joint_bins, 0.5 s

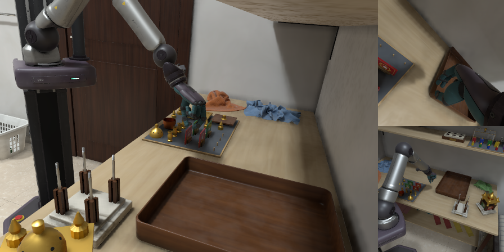R joints -41 49 -6 86 -11 9 8, 571 366 148, 8 -11 -99, 79 61 -1, 14, tips 15 32 124, 24 61 125, 7 61 125, -10 40 65, -21 39 59. Torso joints 735. Camera 1263 -113 472, -77 52 -37, 53 84 8

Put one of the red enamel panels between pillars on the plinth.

59 151 86 112 140 140 171 44 128 128 128 128 128 128 128 129 128 128 128 128 128 128 128 128
